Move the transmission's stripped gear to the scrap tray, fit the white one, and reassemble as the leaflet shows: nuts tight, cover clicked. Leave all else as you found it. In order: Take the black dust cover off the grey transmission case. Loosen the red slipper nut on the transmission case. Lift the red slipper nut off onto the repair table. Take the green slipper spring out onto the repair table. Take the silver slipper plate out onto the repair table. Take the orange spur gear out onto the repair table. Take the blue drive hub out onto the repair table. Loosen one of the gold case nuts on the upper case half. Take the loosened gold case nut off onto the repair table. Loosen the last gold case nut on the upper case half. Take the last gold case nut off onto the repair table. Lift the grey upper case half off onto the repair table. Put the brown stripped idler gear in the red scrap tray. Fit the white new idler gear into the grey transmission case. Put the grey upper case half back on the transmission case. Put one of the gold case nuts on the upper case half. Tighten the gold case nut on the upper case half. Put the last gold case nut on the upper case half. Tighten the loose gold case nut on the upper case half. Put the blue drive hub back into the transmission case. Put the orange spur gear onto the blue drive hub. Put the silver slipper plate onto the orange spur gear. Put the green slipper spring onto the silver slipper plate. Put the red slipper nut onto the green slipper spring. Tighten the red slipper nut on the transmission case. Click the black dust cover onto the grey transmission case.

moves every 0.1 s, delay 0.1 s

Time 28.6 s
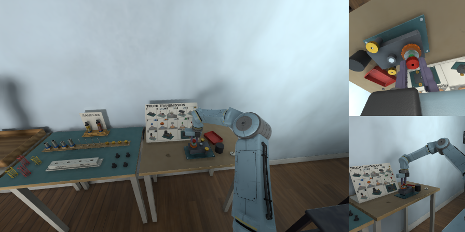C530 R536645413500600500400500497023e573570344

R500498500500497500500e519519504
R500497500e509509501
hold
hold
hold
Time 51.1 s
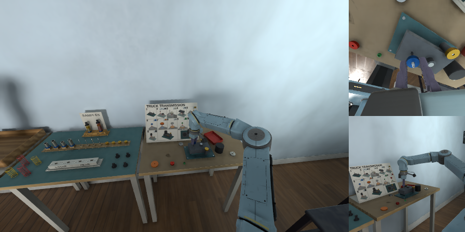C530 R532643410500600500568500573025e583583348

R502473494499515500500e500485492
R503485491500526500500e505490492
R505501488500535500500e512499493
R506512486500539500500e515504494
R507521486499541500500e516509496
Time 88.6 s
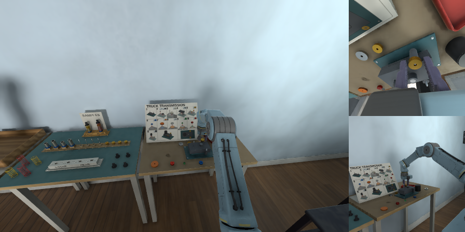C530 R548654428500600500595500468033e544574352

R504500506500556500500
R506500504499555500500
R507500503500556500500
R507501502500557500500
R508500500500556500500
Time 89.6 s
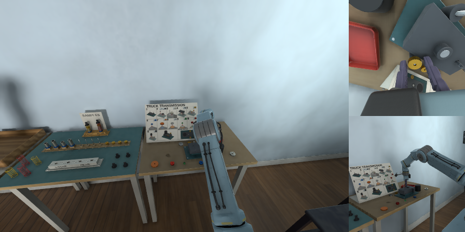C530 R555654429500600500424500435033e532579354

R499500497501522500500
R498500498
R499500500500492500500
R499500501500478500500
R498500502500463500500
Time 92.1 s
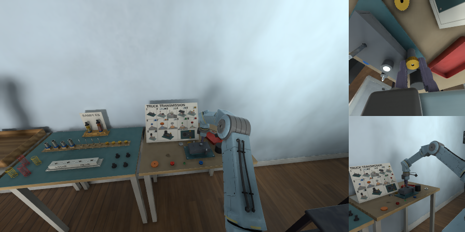C530 R551654424501600500513500599023e559571349

R503500501500461500500
R502500501500473500500
R501500501500482501500
R501500500500491501500
R500500500500497500500
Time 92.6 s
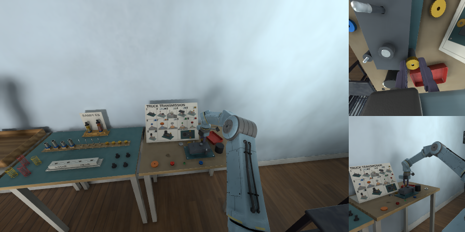C530 R553654424500600500458500591023e563572349

hold
hold
R499500497500514500510
R498500495500529500500
R496500496500541500500
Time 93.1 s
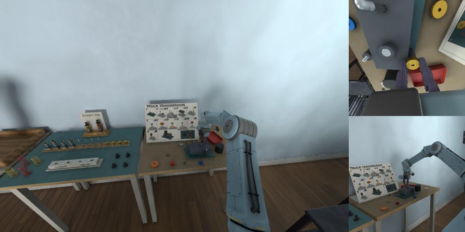C530 R553654423500600500471500596031e561571349

R493500499500549500500
R493500502500553500500
R493500503500553500500
R494500504500554500500e486502503
R494500505500555500500
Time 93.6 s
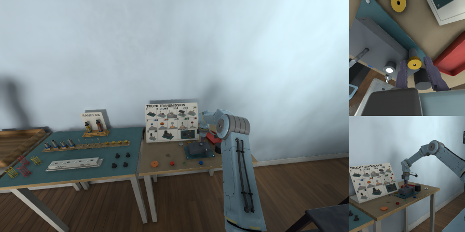C530 R549654423500600500559500581033e553570349

R496501506500557500500
R497500507500556500500
R499500507500556500500
R500500508500556500500
R501500507500556500500
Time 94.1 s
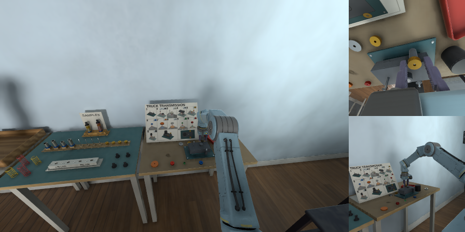C530 R548654427500600500599500488033e545573352

R503500507500555500500
R505500506500556500500
R506500505500556500500
R507500503500556500500
R507501502500556501500
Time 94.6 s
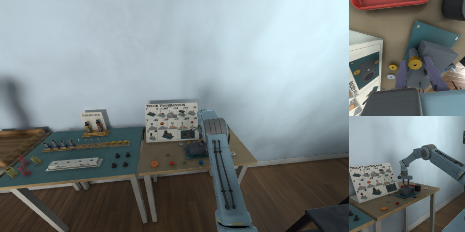C530 R550654430500600500539500408033e538577354

R508500501500556501500
R508500499500555500500
R507500497500556500500
R506500495500556500500
R505500495500548500500
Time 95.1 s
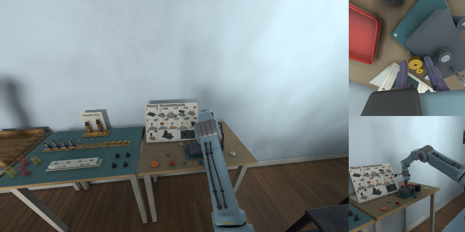C530 R554654430500600500438500421033e533579354

R502500495500537500467
R499500497500522500500
R498500498
R499500500500492500500
R499500502500478500500
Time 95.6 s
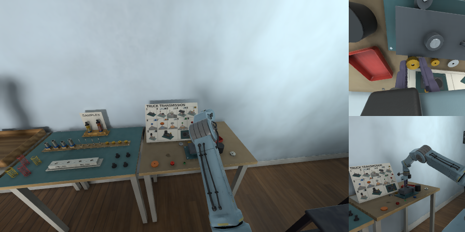C530 R554654428500600500410500456023e530579354

R498500503500463500500
R497500503500451500500
R496500503500446500500
R495500502500444500500
R495500501500444500500
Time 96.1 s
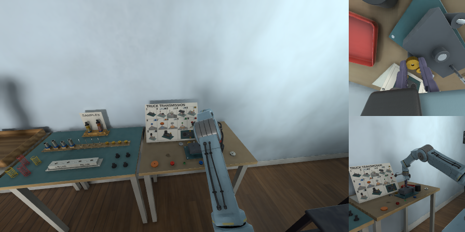C530 R552654429500600500470500405023e536577354

R495500500500445500500
R495500499500444500500
R496500498500444500500
R496500497500444500500
R497500496500445500500
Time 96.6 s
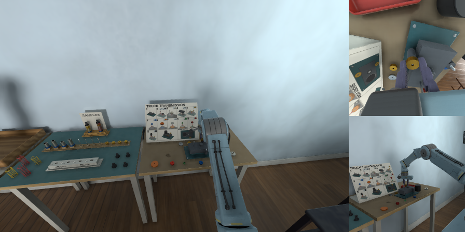C530 R550654429500600500567500426023e542574352

R498500496500444500500
R499500495500444500500
R500500495500444500500
R501500495500445500500
R502500496500444500500
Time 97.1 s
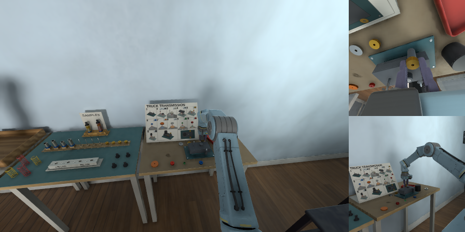C530 R549654426500600500598500521023e549571351

R503500496500444500500
R504500497500445500500
R505500498500446500500
R504500499500452500500
R504500499500461500500
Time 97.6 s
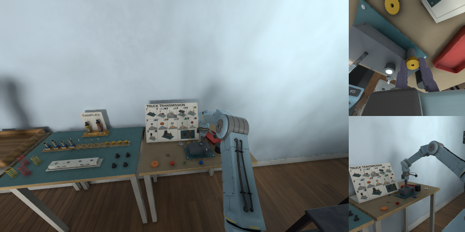C530 R551653424501600500533500594023e557570349

R503500500500472501500
R502500500500483501500
R501500500500491500500
hold
hold
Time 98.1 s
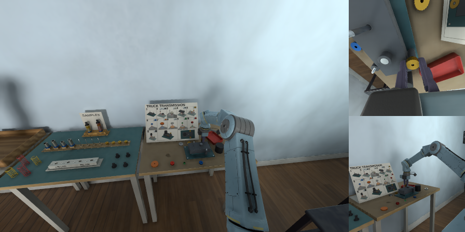C530 R552653424500600500495500600023e560571349

R498500498500514500510
R496500497500529500500
R494500498500541500500e491496500
R494501501500550500500
R494501504500555500500
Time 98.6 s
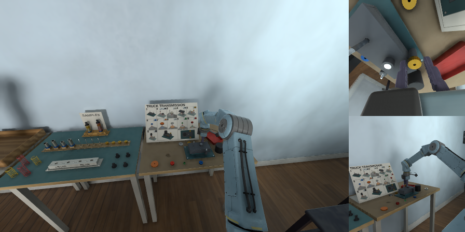C530 R550654423500600500541500591033e556570349

R494500506500557500500
R495500506500558500500
R497500507500557500500
R499500508500557500500
R500500508500557500500
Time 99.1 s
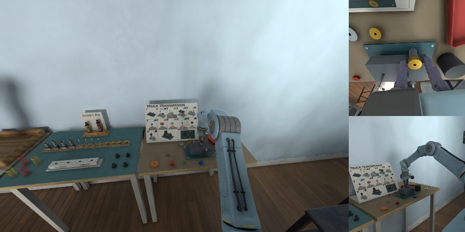C530 R548654426500600500600500508033e546572351

R502500507500557500500
R504500507500557500500
R505500506500557500500
R506500505500558501500
R507500503500557501500
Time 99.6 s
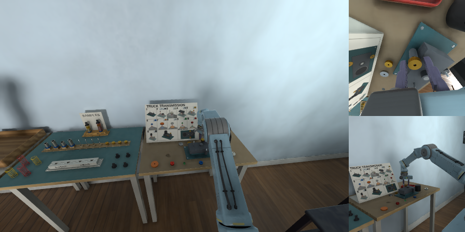C530 R549654430500600500555500416033e540576353

R508501502499557500500
R507500500500557500500
R507500498500556500500
R506500497500548500500
R504500497500537500467
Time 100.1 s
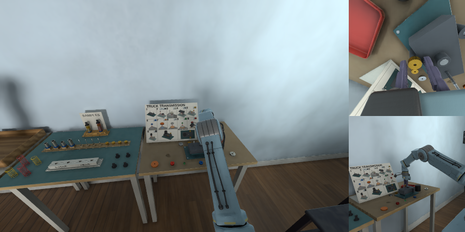C530 R553654430500600500454500411033e534579354

R501500496500521500500
R499500497500506500500
R498500500500490500500
R498500501500477500500
R497500502500462500500
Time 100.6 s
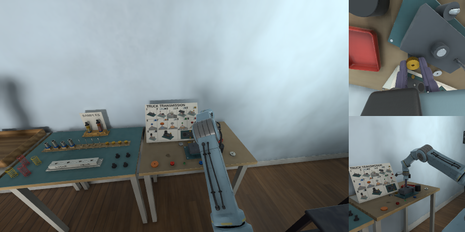C530 R553654429500600500441500419023e533578354

R496500502500451500500
R495500501500445500500
R495500500500444500500
R495500499500444500500
R495500498500444500500
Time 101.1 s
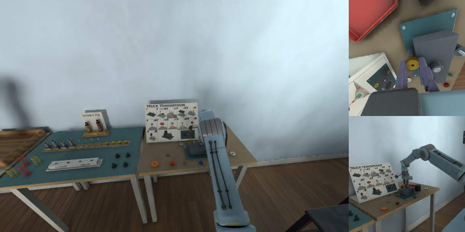C530 R551654429500600500541500409023e539576353

R496500497500444500500
R497500496500444500500
R498500495500444500500
R499500495500444500500
R500500495500444500500
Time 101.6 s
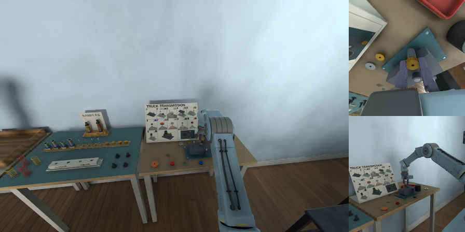C530 R549654427500600500598500480023e546572351

R501500495500444500500
R502500495500445500500
R503500495500444500500
R504500496500445500500
R505500497500446500500
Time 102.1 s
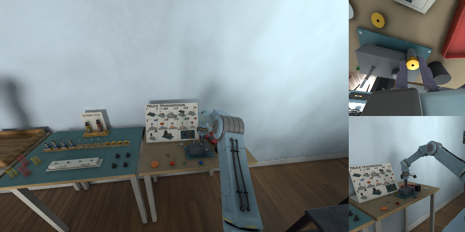C530 R550654424500600500566500575023e554570349

R505500498500447500500
R506500499500447500500
R506500500500447500500
R506500501500448500500
R505500502500453500500e515507500
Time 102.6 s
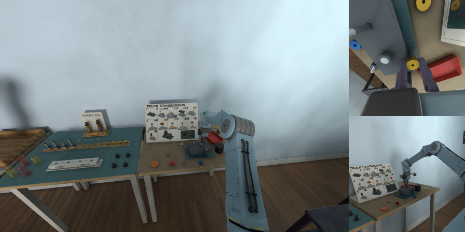C530 R552654424500600500474500596023e562572349

R504500502500461500500e512507501
R503500502500471500500e508505501
R502500501500481500500
R501499501500489500500
R501498500
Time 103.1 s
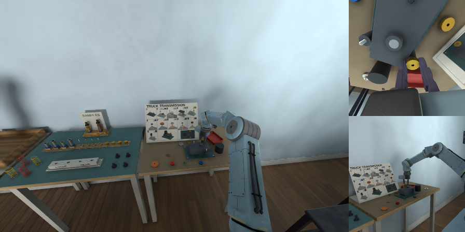C530 R554654425500600500425500566023e567574349

R500498500
R500498500
hold
hold
hold
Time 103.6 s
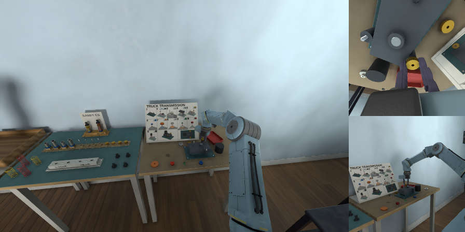C530 R554653425500600500424500565023e566574349

R500495500
R501489499
R503481496500503500500
R506477492500509500500
R511482482500519500500
R518492473500528500500
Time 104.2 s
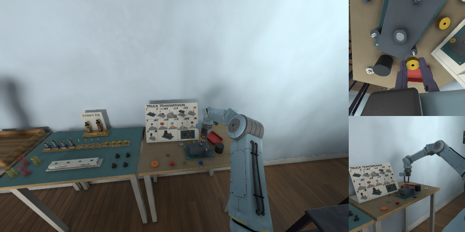C530 R556645422500600501431500572023e567566344

R524505465500536500500
R526516461499541500500
R526525461499542500500
R525530464500540500500
R521533470500533500500
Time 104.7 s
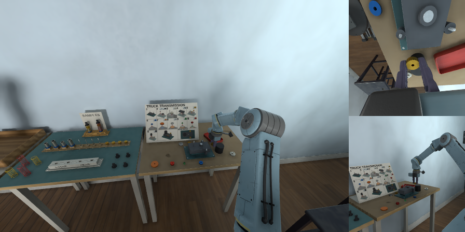C530 R570653401500600500501500600023e572556334

R517534476500527500500
R510530485500517500500
R505524493500508500500
R501517498
R500511499
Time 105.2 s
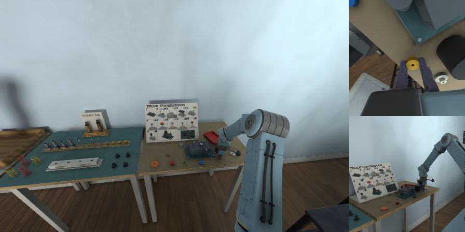C530 R575667394500600500529500596023e574559336

R500506500
R501503500
hold
R500502500
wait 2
R500501500500500500510
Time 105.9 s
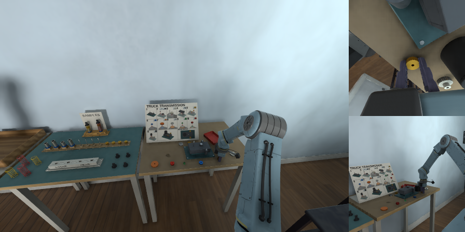C530 R575669394500600500529500596023e574560337

R500501500500500500508
hold
hold
R500496499500500500506
R499490497
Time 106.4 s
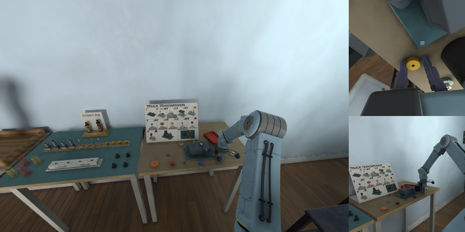C530 R575669394500600500529500596031e574560336

R498481496500501500500
R497471498500502500500
R490463505500510500500
R478460514499522500500
R465464523499534500497
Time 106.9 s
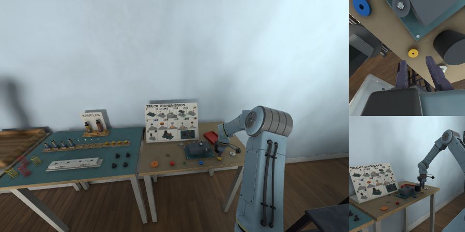C530 R570653395500600500544500590037e568552331

R456471529500544500500
R454480531500548500500
R456490531500547500500
R463501527500540500500
R472511520500530500500
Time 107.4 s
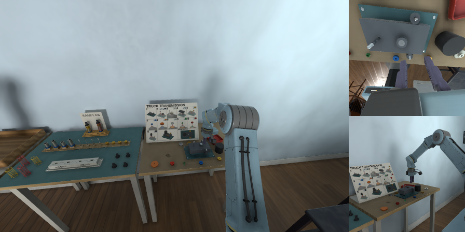C530 R547644411500600500596500528034e548555339

R485518512500518500500
R494522505500507500500
R500520501
R501514500
R502507500500500500466
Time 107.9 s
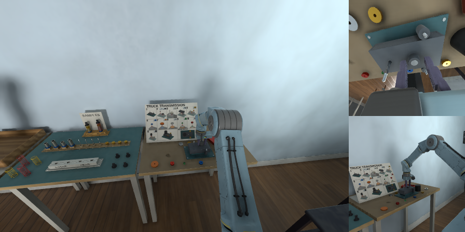C530 R543653414500600500599500512034e545561344

R503503500
hold
hold
hold
hold
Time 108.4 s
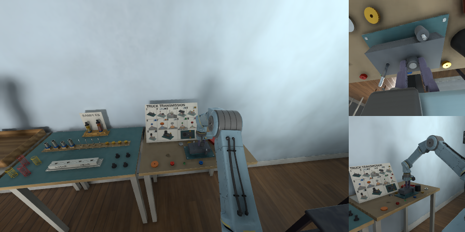C530 R544654414500600499599500512022e545562344

hold
R500494500
R500487500
R500475500
R500466500
R500460500
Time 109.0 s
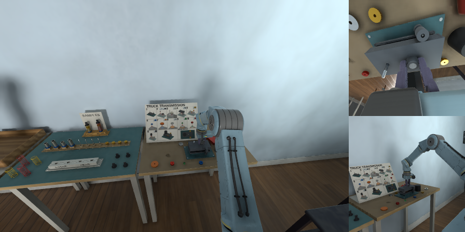C530 R544647414500600500599500512022e545558341

R500459500
R495462499
R488468498
R473480497
R458491495
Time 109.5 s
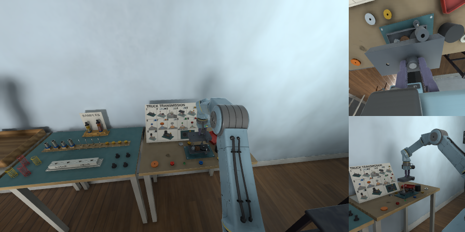C530 R541627413500600500599500512022e542552335

R447503494
R444513493
R446522493
R448528493
R453535494
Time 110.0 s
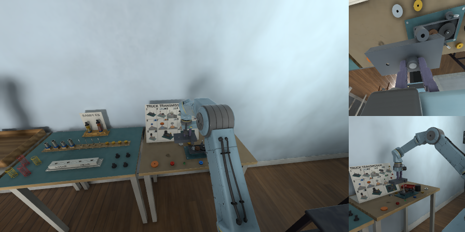C530 R513633410500600499599500512022e528554336

R459541495
R472545497
R483546498
R493539499
R498529499
